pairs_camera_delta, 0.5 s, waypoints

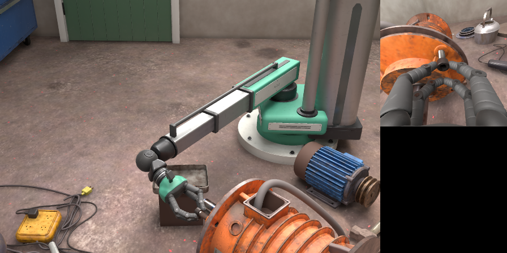R 22 263 1354, 65 62 -43, -76 53 -38, 18, tips 18 -18 146, 18 15 146, -18 6 143, -18 -6 144. Camera 1184, -1 -86 -51

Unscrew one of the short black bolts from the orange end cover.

position x=-9 y=+3 z=-8 rotation rx=-26.0 ry=-23.4 rz=+16.4 grip=-16 thumb thumb_x=+0 thumb_y=+23 thumb_z=-12 index index_x=+0 index_y=-36 index_z=-20 middle middle_x=+0 middle_y=-26 middle_z=-17 ring ring_x=+0 ring_y=+25 ring_z=-16
